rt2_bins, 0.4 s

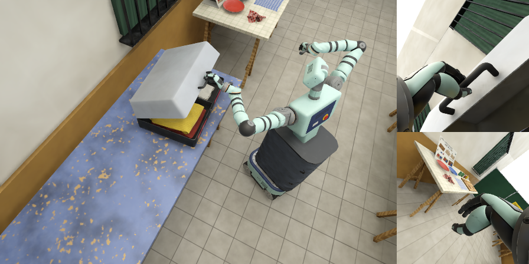R 453 -323 269, 21 -15 -97, 79 -55 25, 26, tips 13 20 104, 18 58 105, 4 59 105. L 545 492 373, 79 51 -35, -29 -19 -94, 6, tips 13 -29 104, 18 -48 105, 4 -49 105. Base. Camera -292 1177 1536, 40 -31 -86, -57 -82 4

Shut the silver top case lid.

0 128 128 128 128 128 128 172 128 128 128 128 128 128 128 128 128 113 118 98 130 126 128 255 128 128 128 128 128 128 128 128 128 128 128 128
